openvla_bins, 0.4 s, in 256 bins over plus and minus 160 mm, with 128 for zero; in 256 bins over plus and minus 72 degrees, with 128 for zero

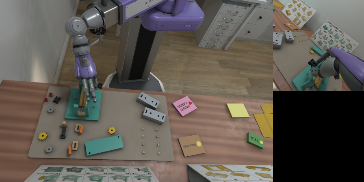R -181 -28 771, -5 62 79, 33 75 -57, 54, tips 27 39 122, 22 66 123, 4 150 97, -18 141 93, -17 29 64. Base. Camera 766, 18 -57 -81

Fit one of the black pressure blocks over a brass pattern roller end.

94 100 127 124 147 152 107 128 128 128 128 128 128 128 128 128 128 128 128 128 128 128 128 128 128
